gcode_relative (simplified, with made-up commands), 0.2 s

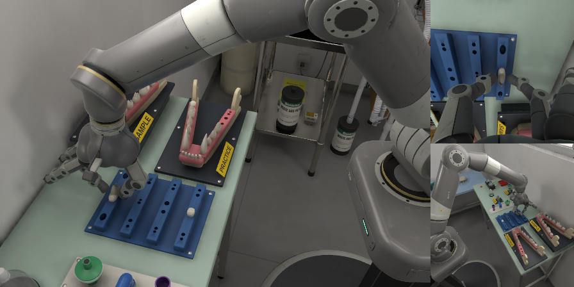R 655 -25 50, 6 -2 -100, 97 -25 7, 21, tips 0 -23 176, 30 125 157, 0 21 178, -30 124 157. Base. Camera 480 554 746, -4 -72 -70, -100 1 5

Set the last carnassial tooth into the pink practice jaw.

G91 G1 X0.0 Y0.4 Z-1.1
